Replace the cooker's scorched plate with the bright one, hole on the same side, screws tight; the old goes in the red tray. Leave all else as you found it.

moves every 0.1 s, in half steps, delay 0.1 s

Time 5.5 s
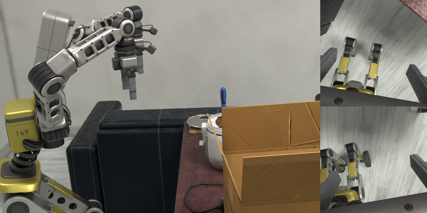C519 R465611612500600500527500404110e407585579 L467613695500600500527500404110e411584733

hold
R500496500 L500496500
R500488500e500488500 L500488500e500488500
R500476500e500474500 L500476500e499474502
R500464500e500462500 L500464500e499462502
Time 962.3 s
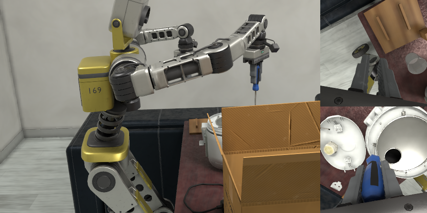C519 R578624664499600503444502417024e537584606 L518643754499600500572500431015e453599783

R500500500501384498500
R499500502501386498500
R499500502501398498500
R499500502503416497500
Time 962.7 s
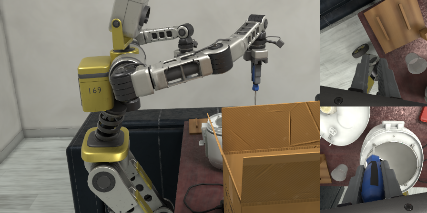C519 R578624664499600502532503405024e538585606 L518643754499600500572500431015e453599783

R500502500503452499500
R500504500500484500500
R500508500
R500510500
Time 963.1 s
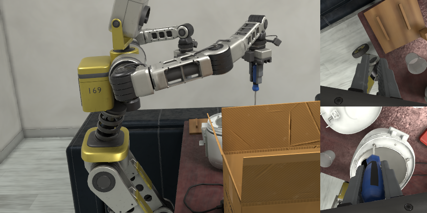C519 R578624664499600503551503414024e538585606 L518643754499600500572500431015e453599783

R500512500500500500500
hold
hold
R498512508492500498500
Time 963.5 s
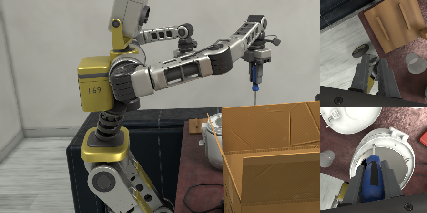C519 R578624664499600503552503415024e538585605 L518643754499600500572500431015e453599783

R495512515487504496500
R496512511488524498500
R501512503497540501500
R505512491507530504500
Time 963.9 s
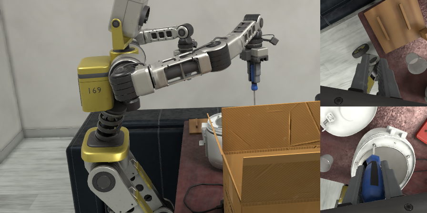C519 R577624666501600496539496408024e537584610 L518643754499600500572500431015e453599783

R507512485513518506500
R504512489510532503500
R501512496502552501500
R500512508492540500500
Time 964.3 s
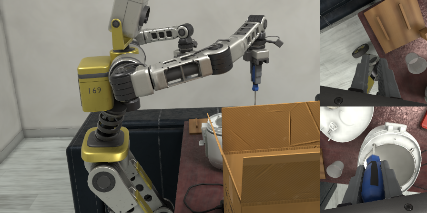C519 R578624664499600503521503402024e538585606 L518643754499600500572500431015e453599783

R500512515485520500500
R500512513489520501500
R501512503497530501500
R501512490508524500500
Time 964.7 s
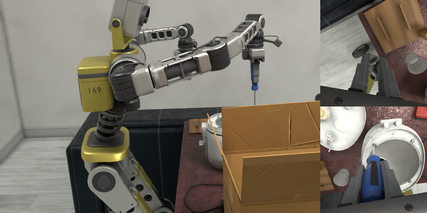C519 R578624667500600496502496400024e537584611 L518643754499600500572500431015e453599783

R501512484515516500500
R500512487511532499500
R499512496502552501500
R501512509491542501500
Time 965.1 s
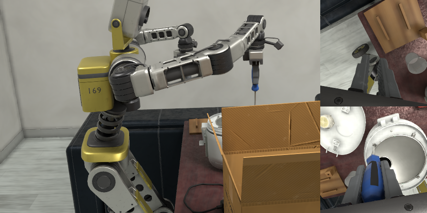C519 R578624664501600503477503403024e538585604 L518643754499600500572500431015e453599783

R506512514486522504500
R505512512490522505500
R503512503497530501500
R499512491507524498500
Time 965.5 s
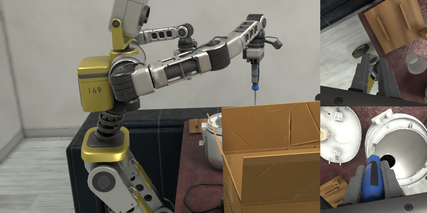C519 R578624666499600496463496407024e536584612 L518643754499600500572500431015e453599783

R495512484512518495500
R495512488509536497500
R499512497502554501500
R506512506492542504500
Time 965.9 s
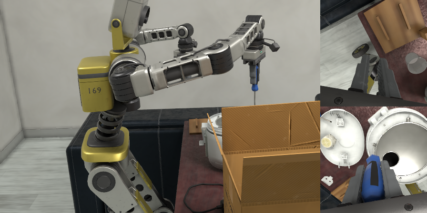C519 R577624664502600503440503420024e538584604 L518643754499600500572500431015e453599783

R509512511489520509500
R508512509491520508500
R502512501497528503500
R496512492504522495500
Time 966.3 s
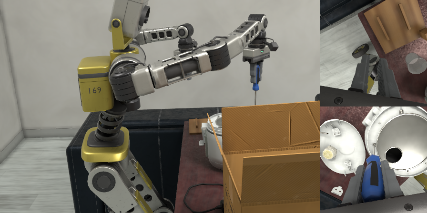C519 R579624666498600497429496429024e536584612 L518643754499600500572500431015e453599783

R489512488509516490500
R490512491506532494500
R497512497500552500500
R509512505494542506500
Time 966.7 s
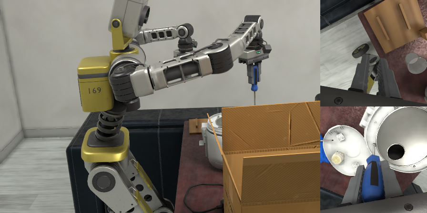C519 R577624664503600502416503445024e538584604 L518643754499600500572500431015e453599783

R514512509492518512500
R511512505495506511500
R502512501499508504500
R490512497502534494500
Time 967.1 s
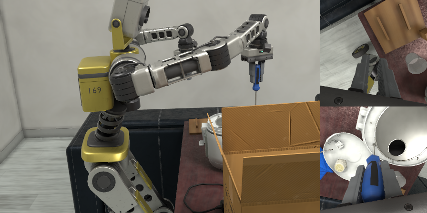C519 R579624665497600498410496458024e537584611 L518643754499600500572500431015e453599783

R485512495504564489500
R489512496500590492500
R498512499500608500500
R501512503499618502500
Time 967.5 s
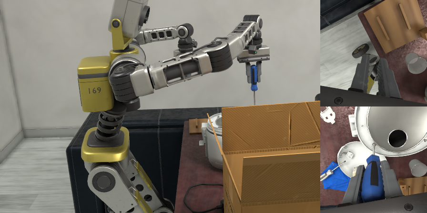C519 R577624665503600500400503506024e537583605 L518643754499600500572500431015e453599783

R501512504499618502500
R499512504500604500500
R499512502500582500500
R501512503500548500500
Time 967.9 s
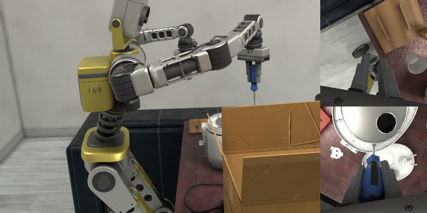C519 R577624665502600497434503575024e537582608 L518643754499600500572500431015e453599783

hold
hold
hold
R504490495502502501500
R509470486504500501500
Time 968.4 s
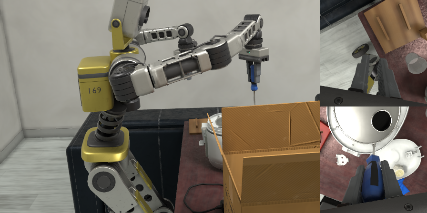C519 R577624665501600497444503583024e537582608 L518643754499600500572500431015e453599783

R521452465503496503500
R532452443503492503500
R541468429502486501500
R545484422500482500500
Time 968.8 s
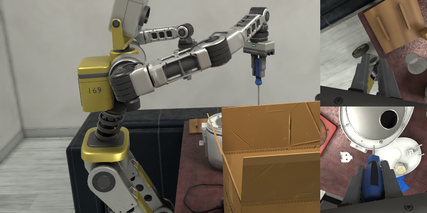C519 R582615656500600500441500581024e536578603 L518643754499600500572500431015e453599783

R545492422500480500500
R542494427500480500500
R533496441500484500500
R523496461500488500500
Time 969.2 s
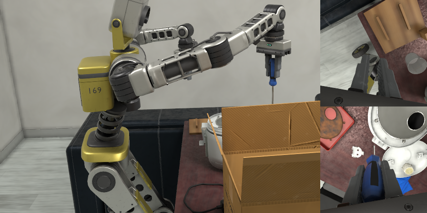C519 R592614640499600500430500571024e536578598 L518643754499600500572500431015e453599783

R512498481
hold
R500500500498500499500
hold
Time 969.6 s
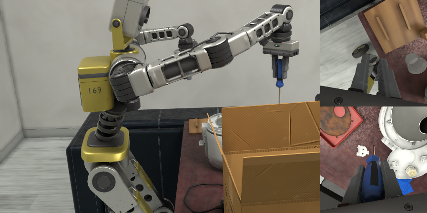C519 R594613637499600500427500569024e536578598 L518643754499600500572500431015e453599783

hold
B499500506
B498500517
B496500530
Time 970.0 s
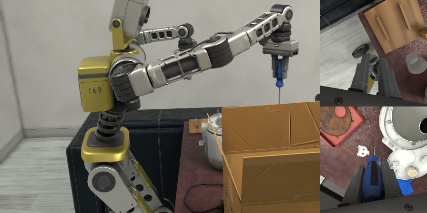C519 R594613637500600499427500568024e537578599 L518643754499600500572501431015e453599783

R499500504 L497500501 B494500541
L497500501 B492500552
L497500501 B491499560
B491499567
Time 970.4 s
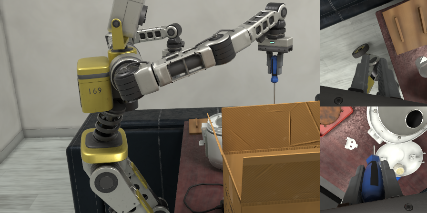C519 R592613654500600499419500559024e540578609 L503643761499600500580501440015e435599782

R500500500 B490499573
R499500502 B489499577
B489499578
L498500499 B490500577
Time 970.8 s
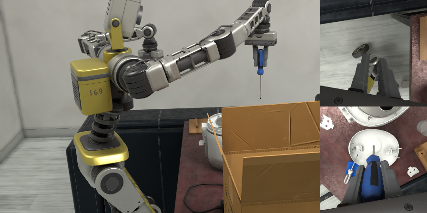C519 R584613684500600499409500540024e543578629 L474643769499600500591500459015e403599775

B490500574
B490499570
B491499563
B492500555
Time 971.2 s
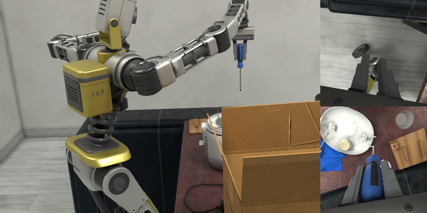C519 R567613716500600499401500517024e540578654 L439643771500600500598500482015e366599757

R503500499 L502500501 B494500545
L502500501 B495500534
B497500523
R503500499 B499500511
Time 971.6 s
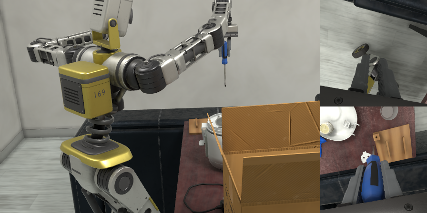C519 R557613729500600499400500505024e538578662 L423643769500600499600500494015e355599749

R503500499 L502500501
hold
hold
hold
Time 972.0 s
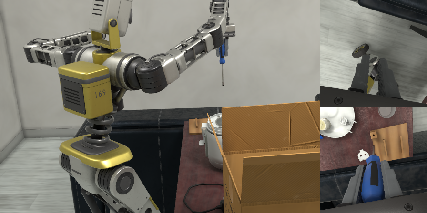C519 R555613731500600499400500503024e538578664 L421643768500600500600500496015e353599747

hold
hold
R500528500
R501558498
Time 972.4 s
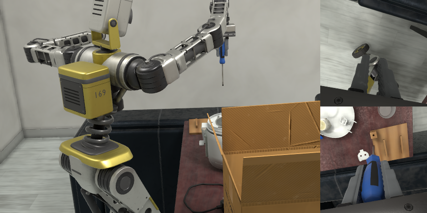C519 R555614731500600499400500503024e538578664 L421643768500600499600500496015e353599747

R503584497
R501596496502502501500
R501602498
R501596498
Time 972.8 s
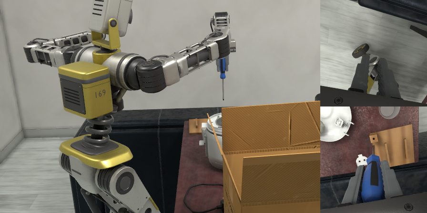C519 R555632730500600500400500504024e543586660 L421643768500600499600500496015e353599747

R501576498
R501554498
R501528498
hold
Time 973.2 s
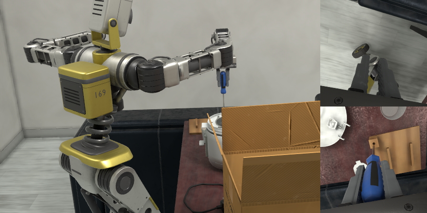C519 R556648730500600500400500504024e546595658 L421643768500600499600500496015e353599747

hold
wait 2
R499506502
R499514502
R499518502
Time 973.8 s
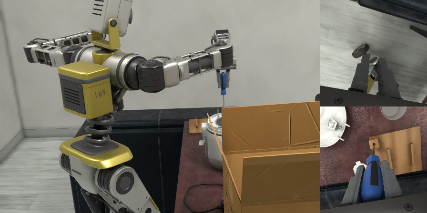C519 R556649730500600500400500504024e546596658 L421643768500600500600500496015e353599747

R501516503
R501510503
hold
hold
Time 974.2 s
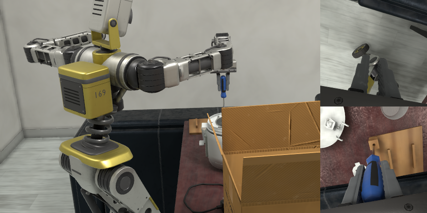C519 R556652730500600500400500504024e545597659 L421643768500600499600500496015e353599747

R498504499
R498510499502500501500
R500516500
R500520500
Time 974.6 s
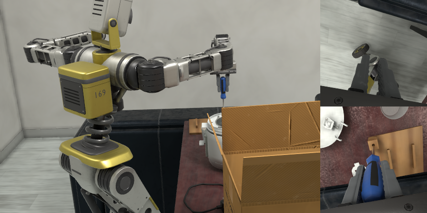C519 R555653730500600501400500504024e546598658 L421643768500600499600500496015e353599747

R500530500
R500538500
R500540500
R500536500
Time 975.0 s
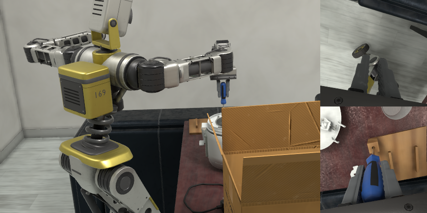C519 R556660730500600501400500504024e546601658 L421643768500600499600500496015e353599747

R500528500
R500518500
R500508500
R500502500
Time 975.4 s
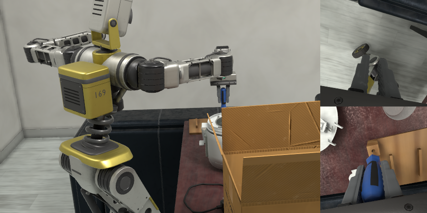C519 R555665730500600501400500504024e545604659 L421643768500600500600500496015e353599747

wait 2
R500500500500500500540
R500500500500500500540
R500500500500500500530
hold
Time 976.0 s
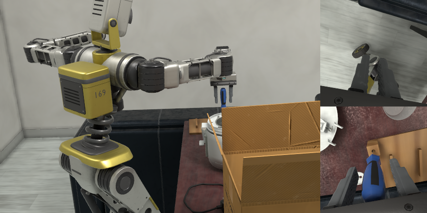C519 R555665730500600501400500504064e545604659 L421643768500600499600500496015e353599747

hold
hold
hold
hold
R500488500
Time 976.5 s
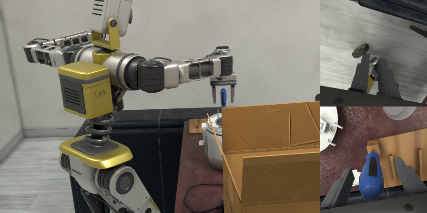C519 R555665730500600501400500504065e545604659 L421643768500600500600500496015e353599747

R500464500
R500436500
R501416498
R497406495
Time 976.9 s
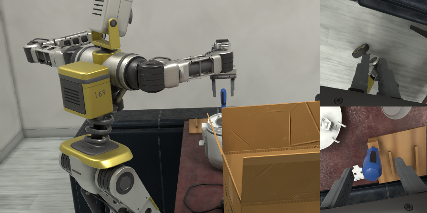C519 R556656730500600501400500504065e546600658 L421643768500600499600500496015e353599747

R493404487
R484416470
R471436445
R464454428
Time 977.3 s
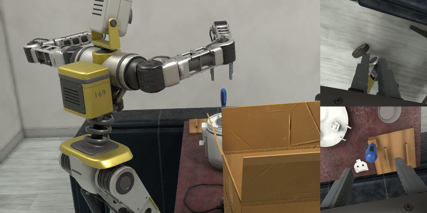C519 R553637725500600501400500504065e548591655 L421643768500600499600500496015e353599747

R461464425
R464472434
R474480450
R482488469
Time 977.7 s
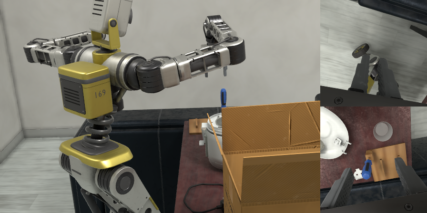C519 R545629709500600501400500504065e554587639 L421643768500600499600500496015e353599747

R493496487
R499500497
hold
hold
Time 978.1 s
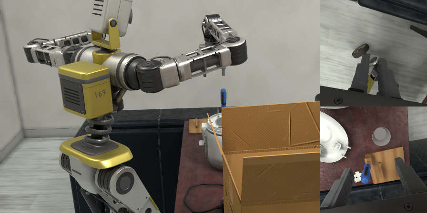C519 R544628708500600501400500504065e555587637 L421643768500600499600500496015e353599747

hold
hold
hold
hold
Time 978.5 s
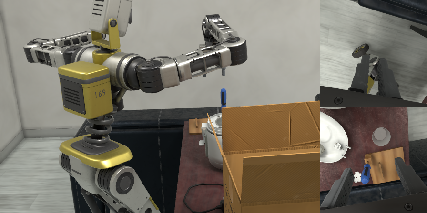C519 R544628708500600501400500504065e555587637 L421643768500600500600500496015e353599747

hold
hold
hold
hold
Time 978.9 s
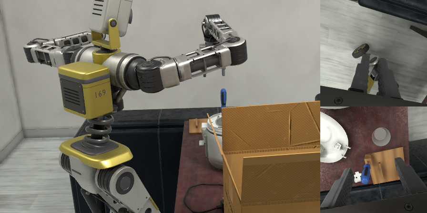C519 R544628708500600501400500504065e555587637 L421643768500600500600500496015e353599747

done
